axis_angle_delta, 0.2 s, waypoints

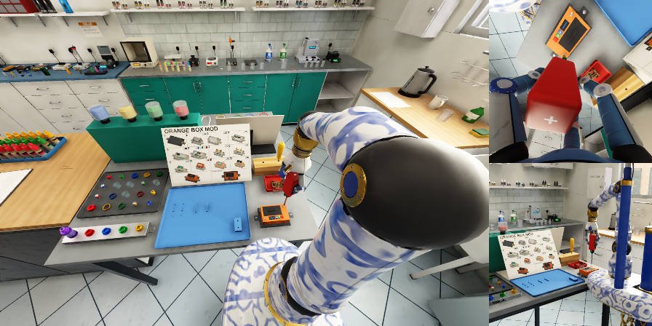R 382 -65 210, 0 3 -100, 99 16 1, 25, tips 0 -47 145, 9 3 146, 0 5 145. Base. Camera 19 144 717, 68 -6 -73, -9 -100 0

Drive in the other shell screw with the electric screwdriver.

position: -0.1 -0.1 -0.2; rotation: 0.56 0.75 -0.35 0.4; gripper: 4.1; thumb: 0.0 4.3 -1.6; index: -4.4 -2.4 -5.0; middle: 3.5 -2.6 -4.8
base: 0.1 -0.1 0.1
